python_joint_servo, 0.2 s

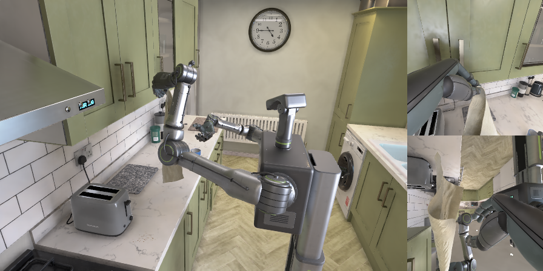R joints 15 72 111 -22 66 -32, 507 -322 1316, 35 81 46, -46 58 -68, 48, tips 18 22 148, 25 89 149, 4 88 149, -15 89 144, -33 91 130. L joints 97 -2 93 22 -109 63, 627 -162 1577, 23 -67 -70, -95 1 -32, 0, tips 20 -57 147, 27 -66 151, 3 -57 148, -15 -57 145, -33 -60 130. Torso joints 795. Camera 172 999 1828, 20 -91 -37, -97 -22 2
right.servo_j([0.269, 1.263, 1.939, -0.391, 1.155, -0.564])
right.gripper.move(0.048)
right.move_thumb(0.018, 0.022, 0.148)
right.move_index(0.025, 0.089, 0.149)
right.move_middle(0.004, 0.088, 0.149)
right.move_ring(-0.015, 0.089, 0.144)
right.move_little(-0.033, 0.091, 0.130)
left.servo_j([1.690, -0.027, 1.616, 0.391, -1.895, 1.101])
left.gripper.move(0.000)
left.move_thumb(0.020, -0.057, 0.147)
left.move_index(0.027, -0.066, 0.151)
left.move_middle(0.003, -0.057, 0.148)
left.move_ring(-0.015, -0.057, 0.145)
left.move_little(-0.033, -0.060, 0.130)
torso.move(0.795)

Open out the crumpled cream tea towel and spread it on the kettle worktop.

right.servo_j([0.229, 1.169, 1.941, -0.283, 1.104, -0.557])
right.move_ring(-0.015, 0.090, 0.144)
right.move_little(-0.033, 0.092, 0.130)
left.servo_j([1.756, -0.053, 1.489, 0.369, -1.864, 1.102])
left.move_thumb(0.026, -0.101, 0.119)
left.move_index(0.022, -0.032, 0.135)
left.move_middle(0.006, -0.046, 0.142)
left.move_ring(-0.015, -0.058, 0.145)
